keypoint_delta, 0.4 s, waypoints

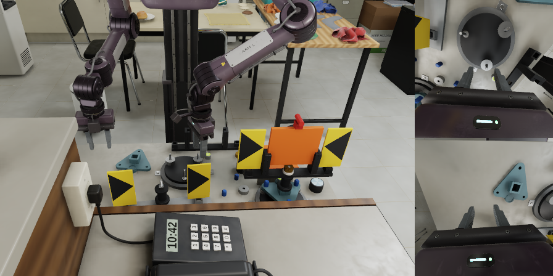R -330 653 860, 0 100 0, 99 0 17, 44. L -7 679 882, -1 100 -4, -41 4 91, 48. Base. Camera 764, 2 58 81, 100 -3 0

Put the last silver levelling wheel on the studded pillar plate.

R500500501501500498501500500 L516481493469498458527498510 B500500500
